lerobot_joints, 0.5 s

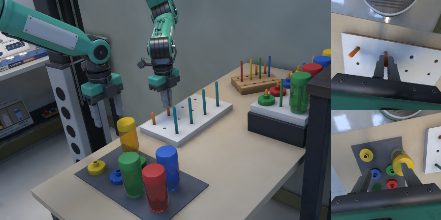R joints 70 51 -120 111 -125 55 -100, 414 -270 154, 1 0 -100, 8 100 0, 70. L joints 16 10 -56 88 18 -89 50, 410 2 72, 0 0 -100, 8 100 0, 9. Torso joints 925. Base. Camera 1153 -837 626, -60 66 -46, 78 62 -11
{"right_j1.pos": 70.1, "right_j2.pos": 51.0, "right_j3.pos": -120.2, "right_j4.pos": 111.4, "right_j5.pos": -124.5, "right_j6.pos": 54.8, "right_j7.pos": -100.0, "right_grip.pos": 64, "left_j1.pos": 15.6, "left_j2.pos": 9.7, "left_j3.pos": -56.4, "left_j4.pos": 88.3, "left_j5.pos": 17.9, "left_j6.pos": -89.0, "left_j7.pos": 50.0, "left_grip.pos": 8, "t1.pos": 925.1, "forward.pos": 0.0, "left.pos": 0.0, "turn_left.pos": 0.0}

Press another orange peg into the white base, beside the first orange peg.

{"right_j1.pos": 70.2, "right_j2.pos": 50.9, "right_j3.pos": -120.2, "right_j4.pos": 111.2, "right_j5.pos": -124.3, "right_j6.pos": 54.8, "right_j7.pos": -100.2, "right_grip.pos": 64, "left_j1.pos": 15.3, "left_j2.pos": 9.1, "left_j3.pos": -56.6, "left_j4.pos": 84.4, "left_j5.pos": 17.4, "left_j6.pos": -85.5, "left_j7.pos": 49.2, "left_grip.pos": 0, "t1.pos": 924.9, "forward.pos": 0.0, "left.pos": -0.1, "turn_left.pos": 0.0}
